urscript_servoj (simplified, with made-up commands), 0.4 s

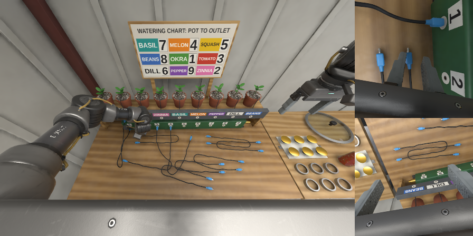R joints -25 132 17 114 -61 28 138, 428 -466 441, 0 0 -100, 0 100 0, 110. L joints 72 16 -120 75 -68 -36 55, 559 282 52, 30 42 -86, 95 -25 20, 27. Torso joints 914. Base. Head 0 52. Camera 125 -1 783, 62 0 -79, 0 -100 0
right: servoj([-0.4284, 2.3029, 0.2998, 1.9973, -1.0598, 0.4919, 2.4005])
right: rq_move(0)
left: servoj([1.2557, 0.2723, -2.0947, 1.3033, -1.1918, -0.6226, 0.9635])
left: rq_move(194)
set_torso([0.914])
set_base([0.000, 0.000, 0.0000])
set_head([-0.0011, 0.9062])

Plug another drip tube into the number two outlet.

left: servoj([1.2049, 0.2515, -2.1148, 1.2218, -1.1105, -0.6352, 0.9013])
set_base([0.000, 0.000, 0.0005])
